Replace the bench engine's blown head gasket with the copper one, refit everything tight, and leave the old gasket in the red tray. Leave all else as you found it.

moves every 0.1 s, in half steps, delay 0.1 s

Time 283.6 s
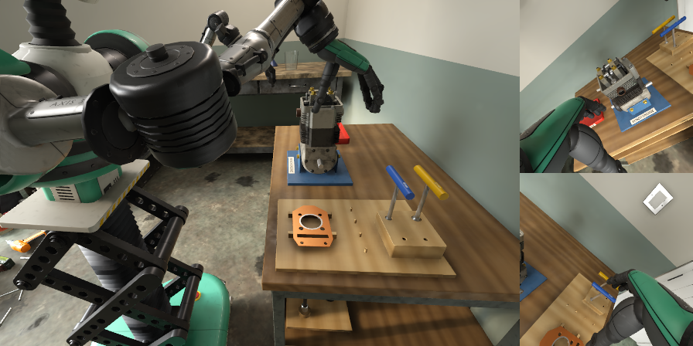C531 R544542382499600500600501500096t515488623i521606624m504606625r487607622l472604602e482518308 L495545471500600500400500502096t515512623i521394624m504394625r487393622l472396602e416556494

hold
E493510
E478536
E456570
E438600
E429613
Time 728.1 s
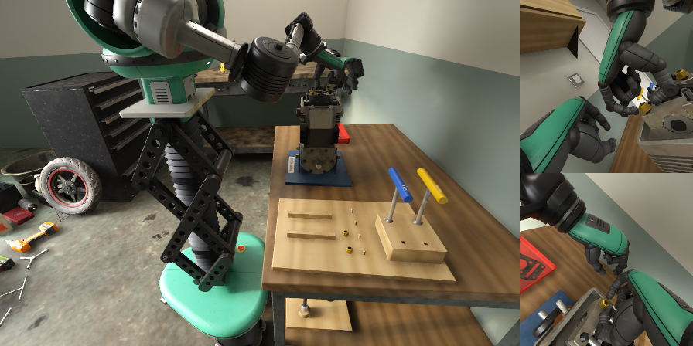C531 R556552461503600503600497507011t517528606i517566608m507543569r490541560l478540555e504521377 L577551465526580446470560574006t515468624i515438625m506456574r490460566l478461560e481540533

Rr500499505l500500502
Rm500500503r500500502
R500496500r500500502
R500492500l500500501
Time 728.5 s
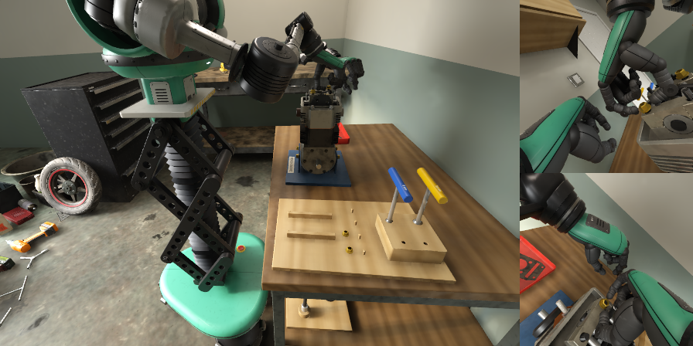C531 R556552461503600503600497507011t517528606i517566608m507543574r490540565l478540558e504521377 L577551465526580446470560574006t515468624i515438625m506456574r490460566l478461560e481540533

R500482500
R500474500l501499502
R500464500
R498462500
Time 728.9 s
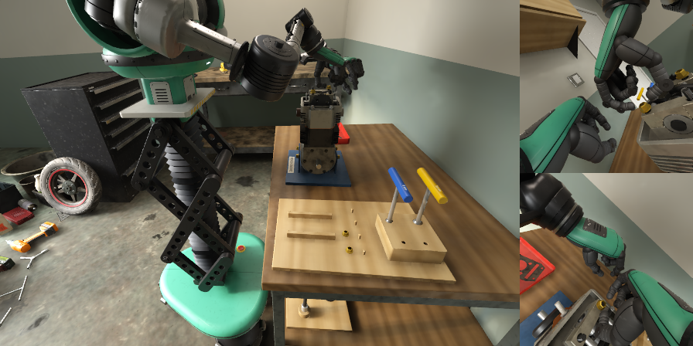C531 R556549461503600503600497507011t517528606i517566608m507543574r490540566l478539559e505520377 L577551465526580446470560574006t515468624i515438625m506456574r490460566l478461560e481540533

R498474500e506484499
hold
hold
hold
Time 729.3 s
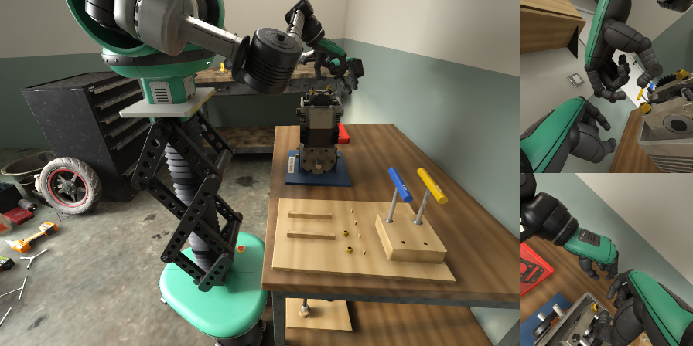C531 R556544461503600503600497507011t517528606i517566608m507543574r491540566l479539560e506517377 L577551465526580446470560574006t515468624i515438625m506456574r490460566l478461560e481540533

R500500496
R496500478500494500500
R490500453500486500500
R483502423500476500500
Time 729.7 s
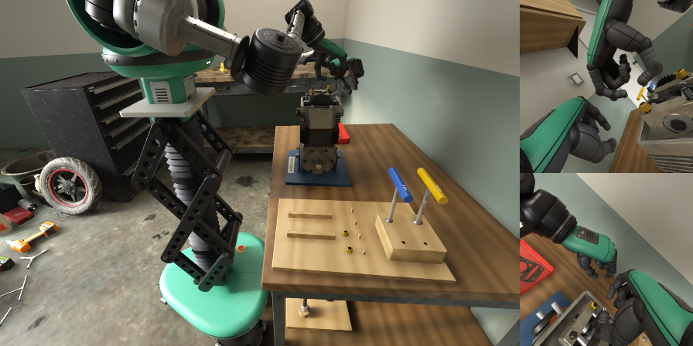C531 R556544459503600503600497509011t517528606i517566608m507543574r491540566l479539560e506517376 L577551465526580446470560574006t515468624i515438625m506456574r490460566l478461560e481540533

R477502402498470500500
R476504392498468498500
R476504390498466498500e443492377
R476508390498466500500e433484382
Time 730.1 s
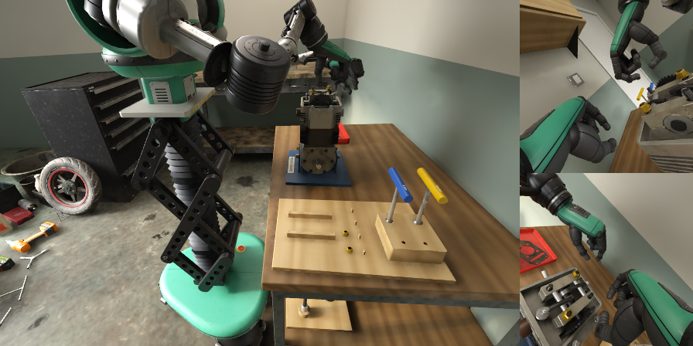C531 R551545437504600503595496532011t517528606i517566608m507543574r491540566l479539560e496519349 L577551465526580446470560574006t515468624i515438625m506456574r490460566l478461560e481540533

R478516392498468500500e426482390
R487536399498472500500
R496558406498474500500
R504570413500478500500
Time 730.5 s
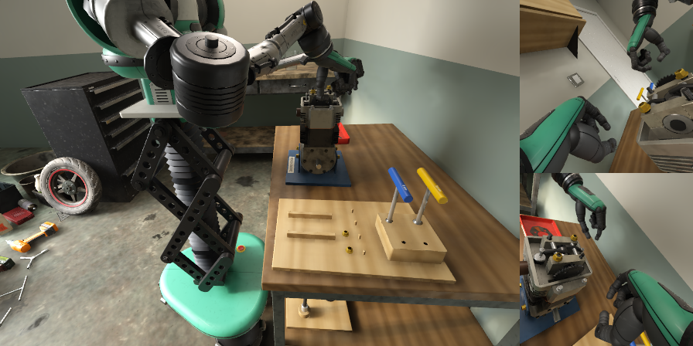C531 R548550419504600502587496549011t517528606i517566608m507543574r491540566l479539560e485516334 L577551465526580446470560574006t515468624i515438625m506456574r490460566l478461560e481540533

R509578419500480500500
R509582423500480500500
R507584423500480500500
R507582421500480500500
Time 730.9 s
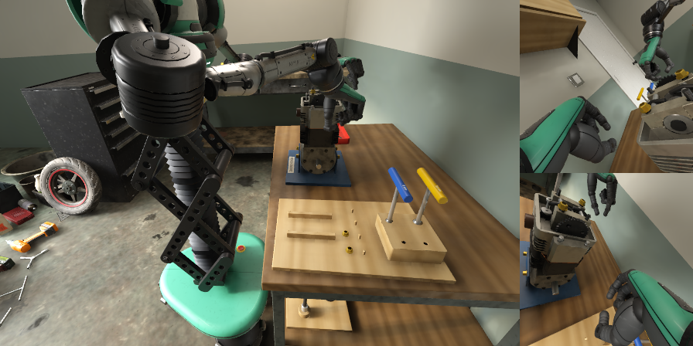C531 R550565402504600503579495561011t517528606i517566608m507543574r491540566l479539560e472516324 L577551465526580446470560574006t515468624i515438625m506456574r490460566l478461560e481540533

R507582421500482500500
R509582421500482500500
R509582423498480500500
R507584423498478500500
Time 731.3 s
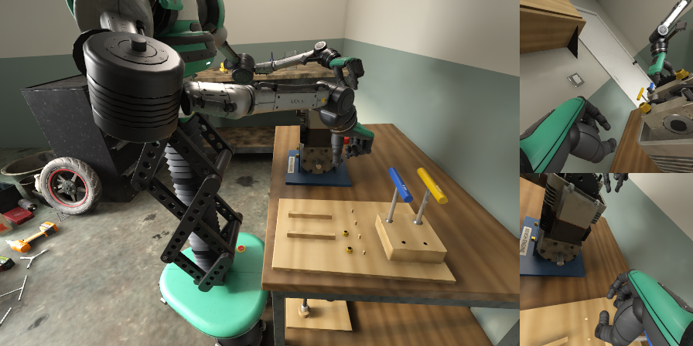C531 R552584385503600504570495572011t517528606i517566608m507543574r491540566l479539560e466516321 L577551465526580446470560574006t515468624i515438625m506456574r490460566l478461560e481540533

R505584425500478500500
R504586429500474500500
R500588436500468498500
R497588446500466498500
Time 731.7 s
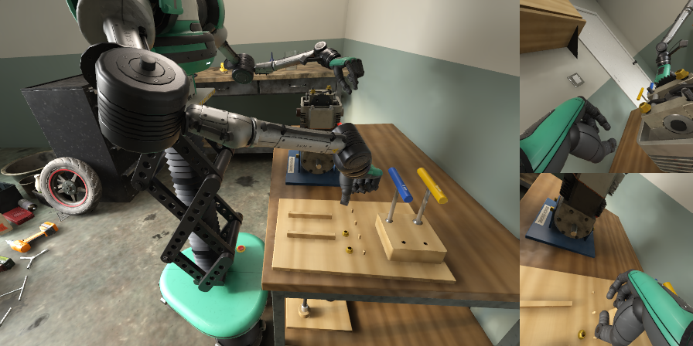C531 R553601371503600504556495583011t517528606i517566608m507543574r491540566l479539560e467522325 L577551465526580446470560574006t515468624i515438625m506456574r490460566l478461560e481540533

R496582456500470498500
R498566476500482500500
R499548490498492500500
R498528498
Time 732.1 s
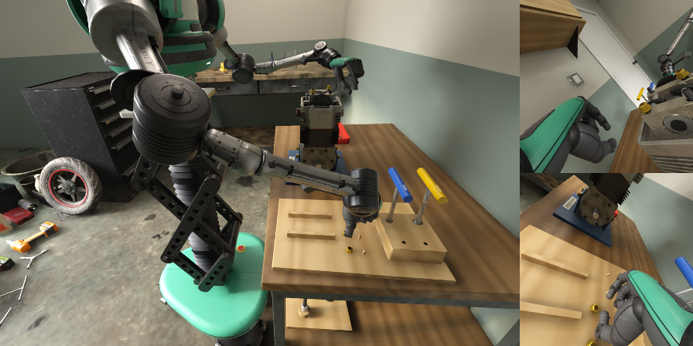C531 R552615365502600505544494590011t517528606i517566608m507543574r491540566l479539560e470529332 L577551465526580446470560575006t515468624i515438625m506456574r490460566l478461560e481540533

hold
hold
hold
hold
R498508502500508498500
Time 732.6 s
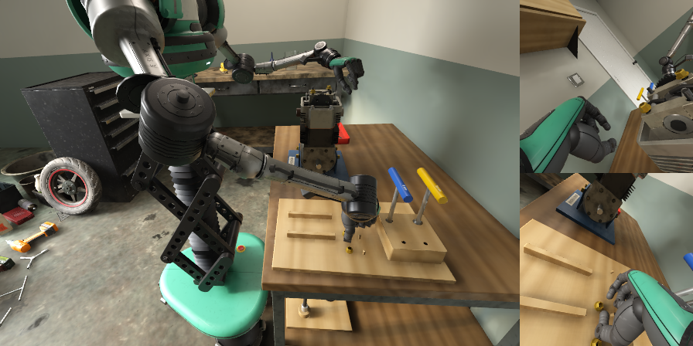C531 R552617365502600504544495590011t517528606i517566608m507543574r491540566l479539560e471530332 L577551465526580446470560574006t515468624i515438625m506456574r490460566l478461560e481540533

R496516502500514498500
R496520502
R498518500500506500500
hold
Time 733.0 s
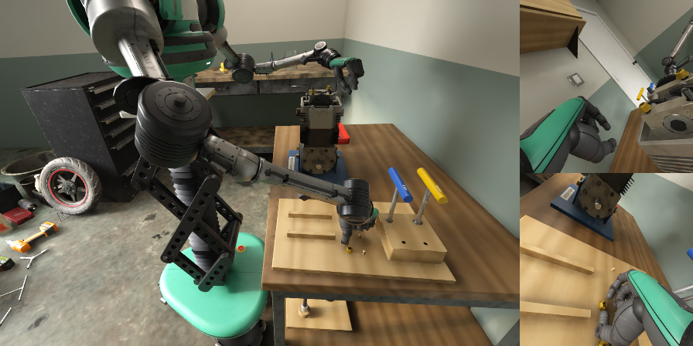C531 R552620365503600504550495587011t517528606i517566608m507543574r491540566l479539560e469531332 L577551465526580446470560574006t515468624i515438625m506456574r490460566l478461560e481540533

hold
R500502500
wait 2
Rt500505501i500495500
hold
Ri500495500
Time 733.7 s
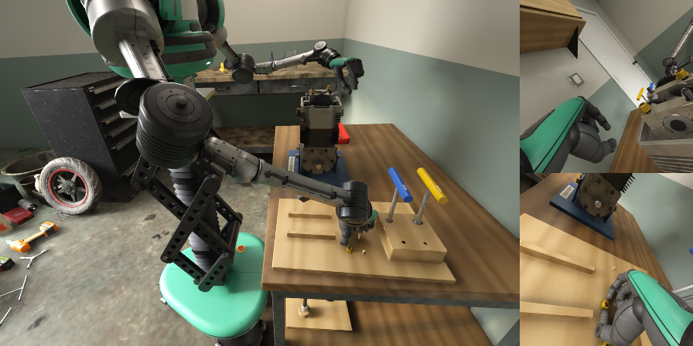C531 R552620365503600504550495586009t517529606i518565608m507543574r491540566l479539560e469531333 L577551465526580446470560574006t515468624i515438625m506456574r490460566l478461560e481540533

Ri500495500
Ri500495500
Ri500497500
Rt500499499i500499499m500500499r500500499l500500499
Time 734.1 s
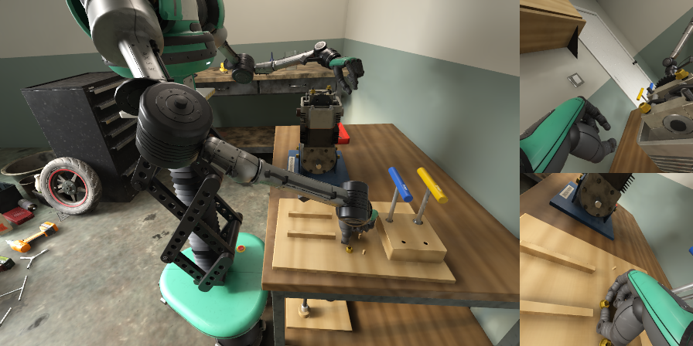C531 R552620365503600504550495586003t517533607i518559608m507543574r491540566l479539560e469531333 L577551465526580446470560574006t515468624i515438625m506456574r490460566l478461560e481540533

Rm500500498r500500498l500501498
Rt500501499i500498499m500500497r499500497
Rl500501498
hold
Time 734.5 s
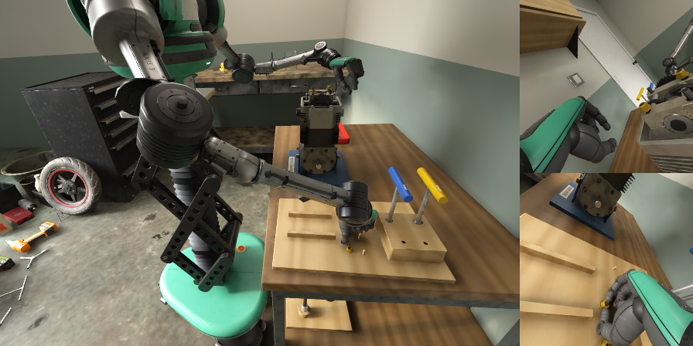C531 R552621365503600504550495586003t517532606i518558607m507543572r490540564l479540558e469531333 L577551465526580446470560574006t515468624i515438625m506456574r490460566l478461560e481540533

hold
R500494500e504490496
R500486500
R500480500
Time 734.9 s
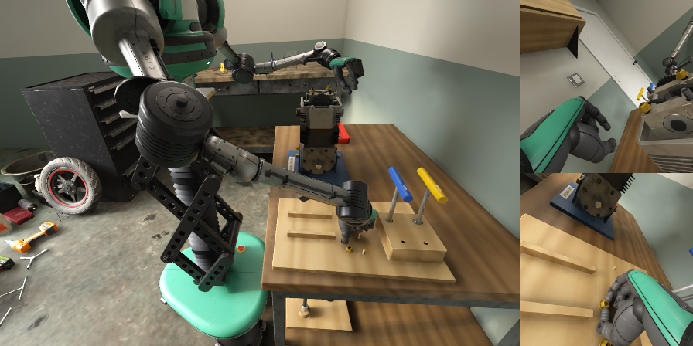C531 R552620365503600504550495586003t517533606i518559608m507543571r490540563l478540557e469531332 L577551465526580446470560574006t515468624i515438625m506456574r490460566l478461560e481540533

R500480500
R500474500
R500472500
R500480500
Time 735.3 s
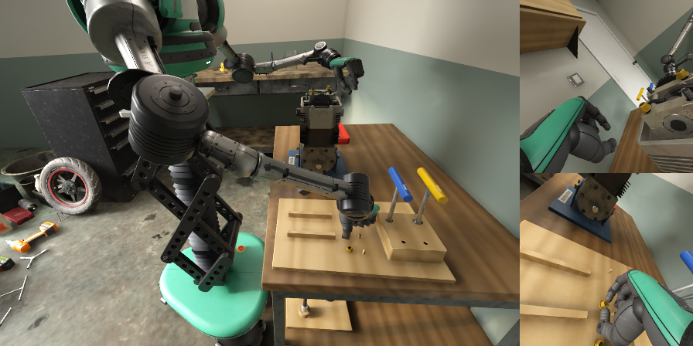C531 R552615365503600504550495586003t517533606i518558608m507543571r490540563l478540557e469528330 L577551465526580446470560574006t515468624i515438625m506456574r490460566l478461560e481540533

R500492500
hold
hold
hold
R505480514
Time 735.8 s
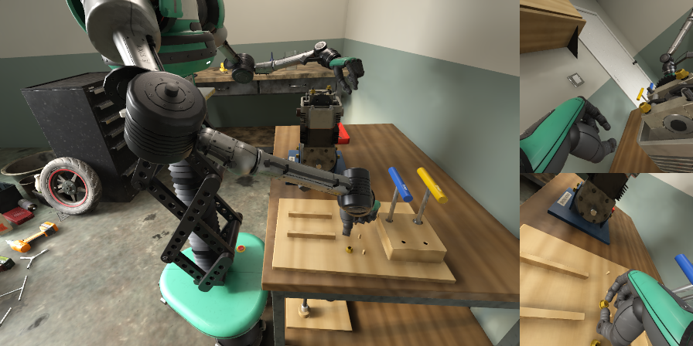C531 R552614365503600504550495586003t517533606i518558608m507543571r490540563l478540557e468527329 L577551465526580446470560574006t515468624i515438625m506456574r490460566l478461560e481540533

R511456529
R516430547
R517416557500498500500
R514408567500494502500
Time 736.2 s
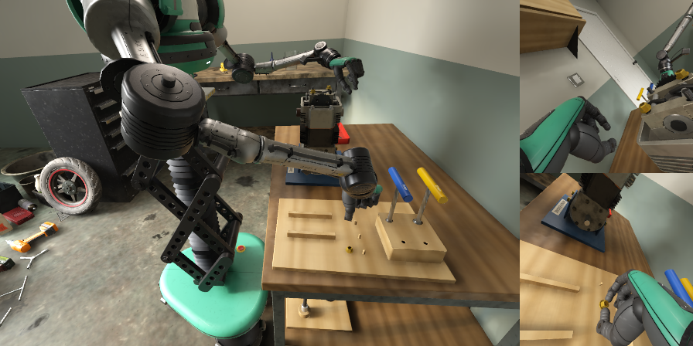C531 R554602373503600504550495587003t517533606i518558608m507543571r490540563l478540557e469523327 L577551465526580446470560574006t515468624i515438625m506456574r490460566l478461560e481540533

R506406572500492502500e519468490
R497408575500490502500e517468492
R491410577500488500500e516474495
R487410579502486500500e518480500
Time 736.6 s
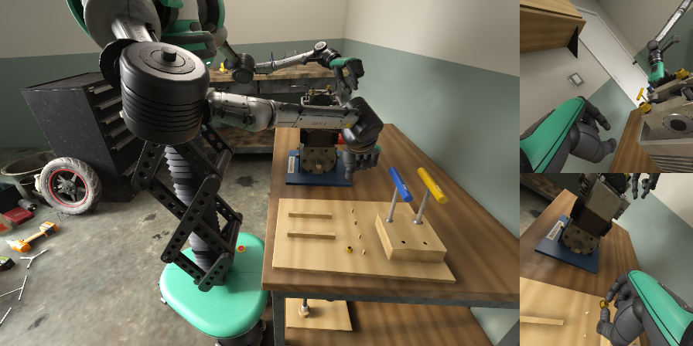C531 R555586386502600504545496589003t517533606i518558608m507543571r490540563l478540557e472518325 L577551465526580446470560574006t515468624i515438625m506456574r490460566l478461560e481540533

R487412579502486500500e525482506
R489410577500486500500
R489412579500486502500
R487412577500486502500
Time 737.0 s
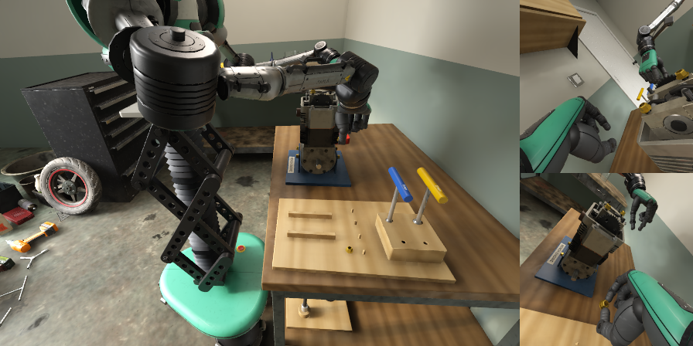C531 R552566403502600504535496594003t517533606i518558608m507543571r490540563l478540557e478513327 L577551465526580446470560574006t515468624i515438625m506456574r490460566l478461560e481540533

R487412579502486502500
R487414581502486500500
R488422587500484500500
R489442597500482500500e559486551
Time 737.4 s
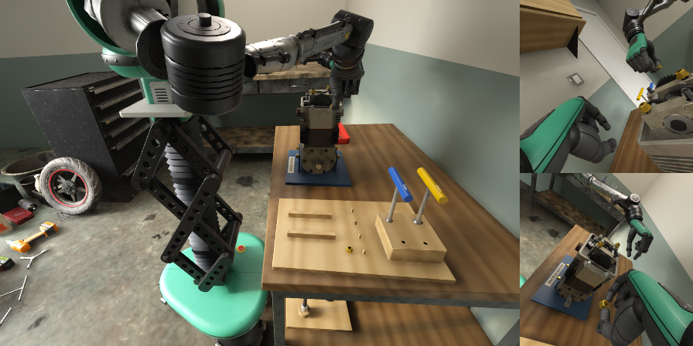C531 R549549420501600505525495597003t517533606i518558608m507543571r490540563l478540557e487511333 L577551465526580446470560574006t515468624i515438625m506456574r490460566l478461560e481540533

R490464607500480502500e560492563
R488484616500480502500e559498573
R488490618500480500500
R488496618502480500500
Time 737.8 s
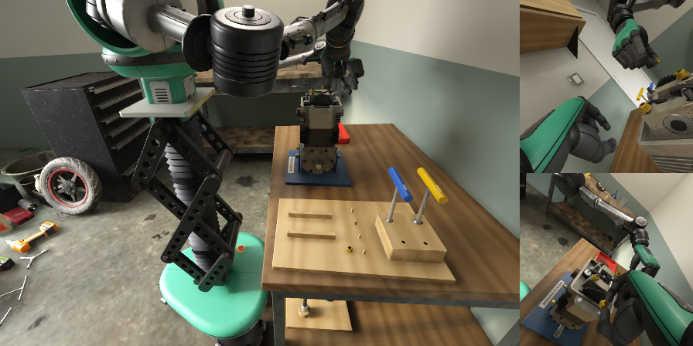C531 R546544442500600504511496599003t517533606i518558608m507543571r490540563l478540557e499510348 L577551465526580446470560575006t515468624i515438625m506456574r490460566l478461560e481540533

R490496615502478500500
R489502603500480500500
R492508585500484498500
R495520551
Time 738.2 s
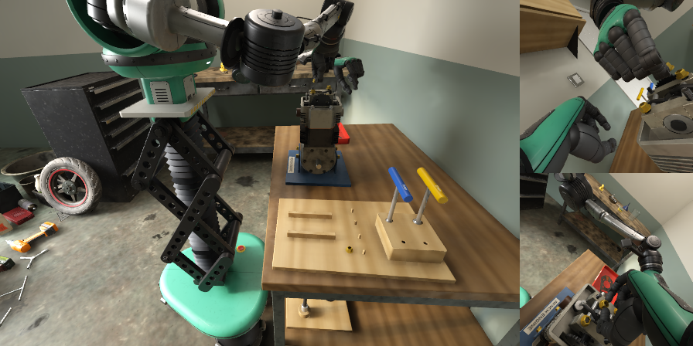C531 R544544463499600504498496600003t517533606i518558608m507543571r490540563l478540557e507510365 L577551465526580446470560574006t515468624i515438625m506456574r490460566l478461560e481540533

R498528520
R500522502502500500500
R500508498
hold
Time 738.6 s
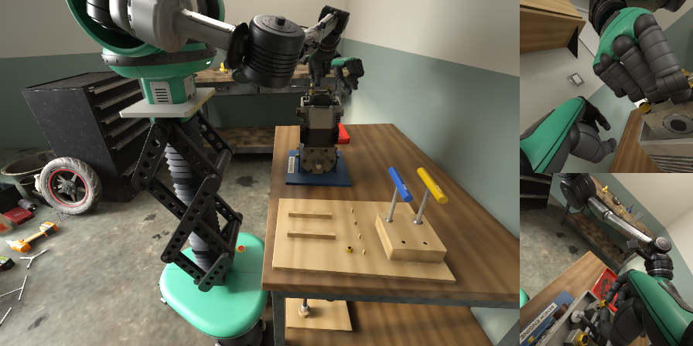C531 R544548466499600505497495600003t517533606i518558608m507543571r490540563l478540557e507512367 L577551465526580446470560574006t515468624i515438625m506456574r490460566l478461560e481540533

hold
R500500500
hold
R498500498502500500500
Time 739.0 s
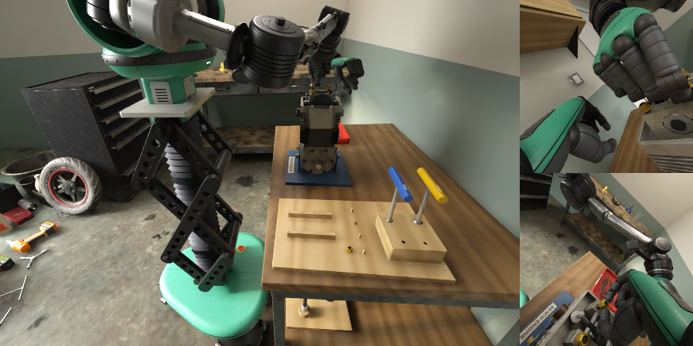C531 R544548466499600505497495600003t517533606i518558608m507543571r490540563l478540557e506512367 L577551465526580446470560574006t515468624i515438625m506456574r490460566l478461560e481540533

hold
R498502498
hold
R500504500
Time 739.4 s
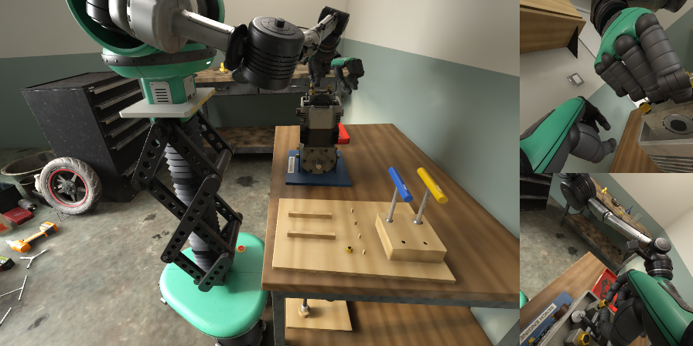C531 R544549465499600506497494600003t517533606i518558608m507543571r490540563l478540557e506513367 L577551465526580446470560574006t515468624i515438625m506456574r490460566l478461560e481540533

R500506500
R500508500
R500506500
R500506500
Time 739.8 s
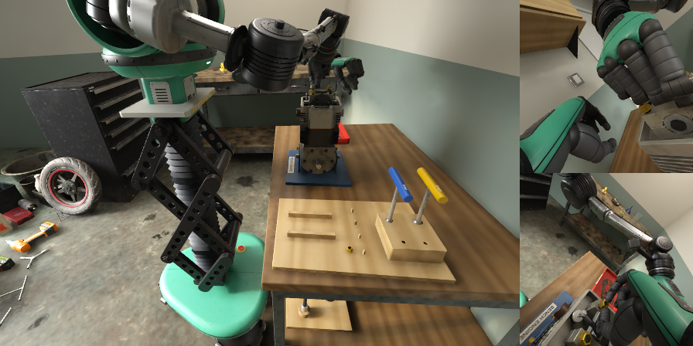C531 R544550465499600506497494600003t517533606i518559608m507543571r490540563l478540557e506513367 L577551465526580446470560574006t515468624i515438625m506456574r490460566l478461560e481540533

R498504500
hold
Rm500500499r500501499
Ri501497498
hold
R500500498500502500500t501501500i501496498e501494494
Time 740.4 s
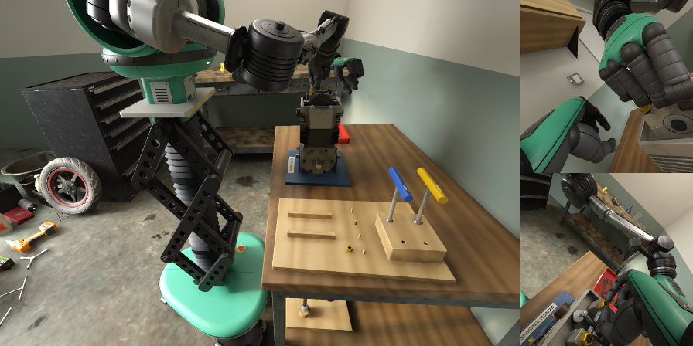C531 R544550465499600506497494600003t517533606i518559608m507543571r490541563l478540557e506514367 L577551465526580446470560574006t515468624i515438625m506456574r490460566l478461560e481540533

R500500498502516500500t501504499i501494497m500501498r500500498l500500498
R500502498500534498500m500500497r500500497
R499502494500564498500t500506497i501493496m500500497l501501498e487508471
R501504492500588498500t501507497i502492496m500500497r500501497l501501498
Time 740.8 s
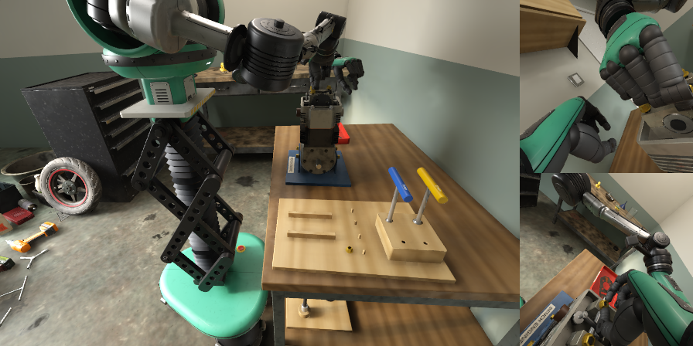C531 R544551465500600506507494600003t517533606i518558608m507544569r490541561l478540555e506513364 L577551465526580446470560574006t515468624i515438625m506456574r490460566l478461560e481540533

R499504492500604500500t501508496i502490495m500500497l501501498
R499504494500610500500t501509496m500500497r500501497l500500498
R497504494500612500500i501489494m500501498l500500498
R496506496500612500500m500501498r500501498
